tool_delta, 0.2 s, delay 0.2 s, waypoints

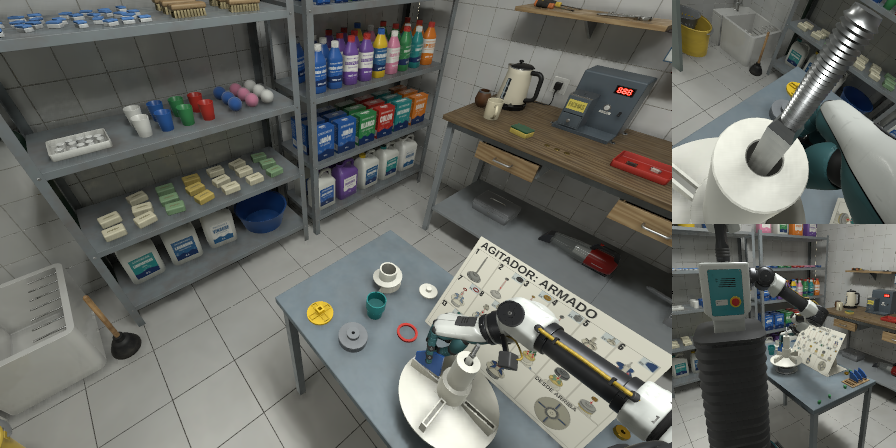R 229 700 348, -23 96 -14, -82 -11 56, 0, tips 14 55 120, 29 55 127, 5 39 118, -10 42 59, -21 41 53. Base. Head -18 42. Camera 847, 1 66 75, 100 -1 0

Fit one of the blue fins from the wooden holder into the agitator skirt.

R500499502501499500500t505518490i490481492m500499499r500500500l500500500 B500500500
